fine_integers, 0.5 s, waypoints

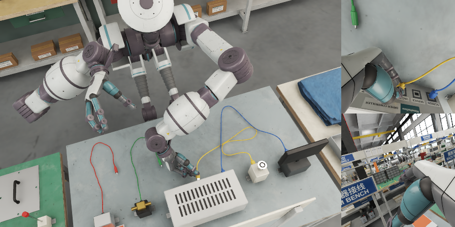R 690 -238 482, 78 37 -50, 58 -73 37, 119, tips 21 -14 152, 30 130 154, 6 130 155. L 814 -17 62, 70 66 -28, 7 32 94, 0, tips 20 -44 152, 24 -71 153, 9 -56 78. Camera 1209 -165 1214, -53 11 -84, 31 95 -8
68988,-23849,48237,-24581,-11594,-15695,11900,2130,-1357,15191,2995,12959,15360,574,13026,15452,81381,-1701,6155,6550,20322,14066,0,2029,-4410,15194,2440,-7127,15335,897,-5608,7842

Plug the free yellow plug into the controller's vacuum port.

68826,-23933,48314,-24561,-11592,-15721,11900,2125,-1353,15192,2996,12954,15362,572,13023,15453,80535,-559,4768,5410,20180,16341,0,2830,-7510,13794,3026,-4155,13935,896,-5611,7834
